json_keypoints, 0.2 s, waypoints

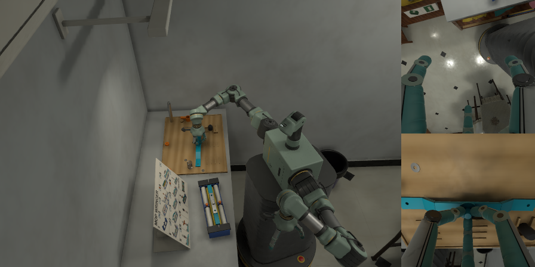R 367 -522 61, 1 0 -100, -75 -67 0, 12, tips 0 -15 145, 12 7 144, -12 6 144. L 254 359 329, 0 0 -100, 0 -100 0, 142, tips 0 82 147, 71 -41 147, -71 -41 147. Base. Camera 718 919 1624, -18 -68 -71, -95 30 -6
{"right": {"points": [366.3, -522.3, 181.3, 379.1, -511.6, 61.3, 355.0, -533.1, 61.2], "thumb": [0.0, -15.1, 144.9], "index": [12.2, 7.0, 144.4], "middle": [-11.7, 6.3, 143.9]}, "left": {"points": [253.9, 358.7, 449.3, 253.6, 277.7, 329.3, 253.6, 439.8, 329.3], "thumb": [0.0, 82.0, 146.6], "index": [71.1, -41.0, 146.5], "middle": [-71.1, -41.0, 146.5]}, "base": [0.0, 0.0, 0.000]}

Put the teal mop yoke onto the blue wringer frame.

{"right": {"points": [366.1, -522.4, 181.7, 374.4, -515.7, 61.8, 359.5, -529.0, 61.7], "thumb": [0.0, -12.1, 143.5], "index": [9.8, 5.2, 143.7], "middle": [-10.1, 5.1, 143.6]}, "left": {"points": [253.7, 358.8, 449.3, 253.5, 277.7, 329.4, 253.5, 439.8, 329.3]}, "base": [0.1, 0.1, 0.000]}
